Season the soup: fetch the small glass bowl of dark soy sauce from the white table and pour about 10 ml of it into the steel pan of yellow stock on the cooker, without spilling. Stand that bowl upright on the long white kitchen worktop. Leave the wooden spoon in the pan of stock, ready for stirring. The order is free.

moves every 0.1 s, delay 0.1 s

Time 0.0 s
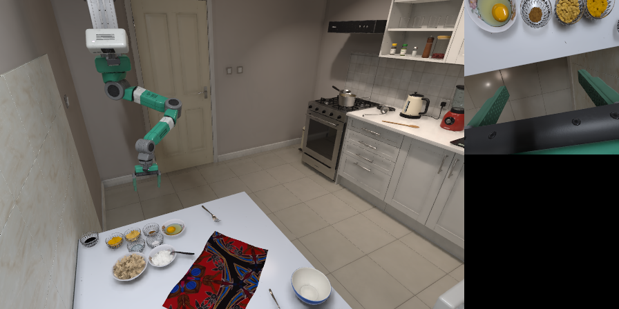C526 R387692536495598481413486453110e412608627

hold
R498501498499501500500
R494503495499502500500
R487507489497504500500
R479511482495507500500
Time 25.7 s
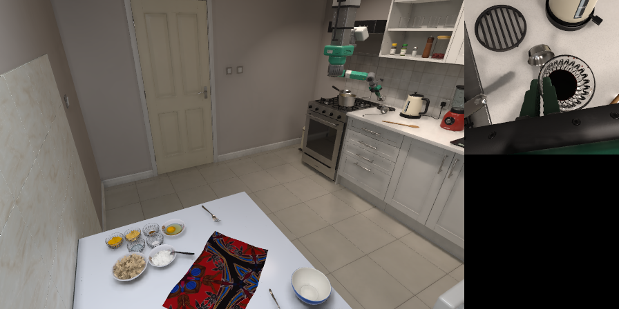C526 R870659882557582501525484405007e758601916

R536515459500511499500
R536516459500511499500
R536516460500511499500
R536517459500511500500
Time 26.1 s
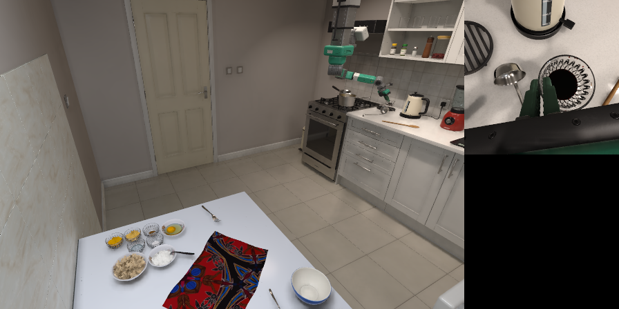C526 R886665864557582493510484402007e775605906

R536517459500511500500
R535517460500511499500
R532519464500510499500
R528522468499508499500e530507465
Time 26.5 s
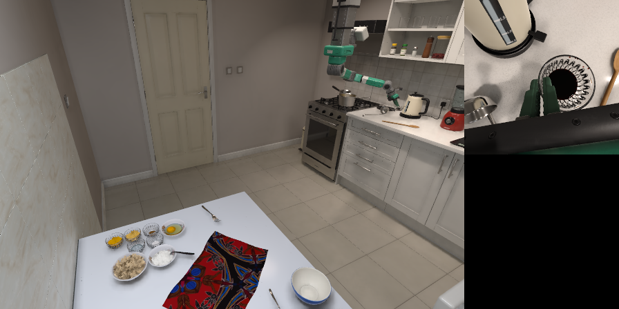C526 R899672849555582485496484401007e787607895

R519527478500506500500e520508471
R511531489
R504532496500501499500
R501530500
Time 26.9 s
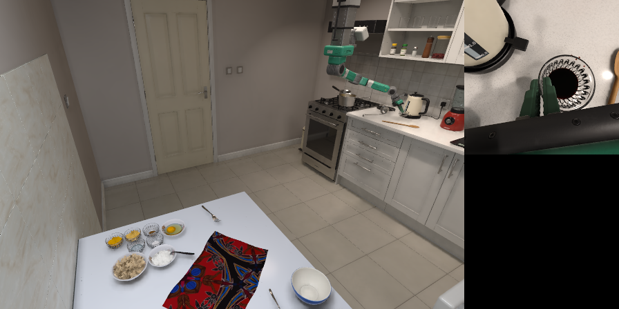C526 R906684841553582481488484402007e796611882

R500525502
R500518502
R500511501
R500509501
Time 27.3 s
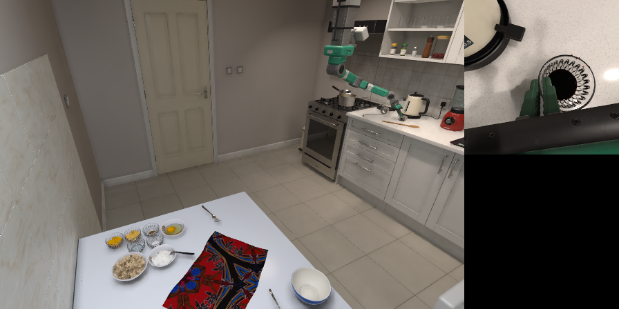C526 R906694841554582480488484402007e796617878

hold
R499503501
R499503501
hold
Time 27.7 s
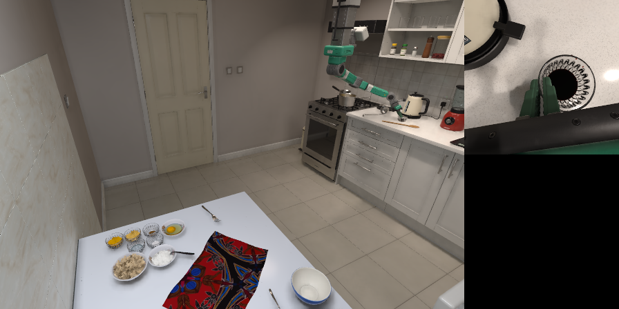C526 R906695841554581480488484402007e796618877

hold
hold
hold
R499503501501500501523
